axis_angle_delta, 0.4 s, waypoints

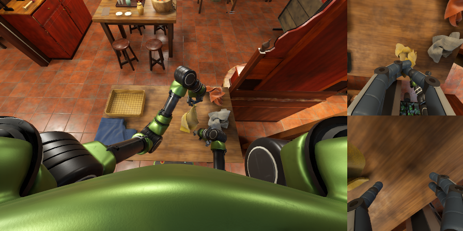R 285 -205 862, -4 -5 -100, -64 -76 7, 98, tips 0 -57 146, 12 58 147, -12 58 147. L 444 -120 1128, 1 0 -100, 0 -100 0, 0, tips 0 1 144, 12 4 144, -12 -7 148. Base. Head 0 66. Camera 92 -1 1730, 41 0 -91, 0 -100 0

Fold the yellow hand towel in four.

right position: 0.1 -0.1 4.5; rotation: 0.51 0.37 0.78 0.1; gripper: 10.0; thumb: 0.0 -0.2 -0.1; index: 0.0 0.1 0.0; middle: 0.0 0.1 0.0
left position: 0.0 0.0 4.5; rotation: 0.36 0.91 0.20 0.1; gripper: 0.1; thumb: 0.0 -3.0 -2.2; index: 0.0 1.9 -1.3; middle: 0.0 3.1 -1.8
base: 0.0 0.0 0.0
head: 0.1 0.0
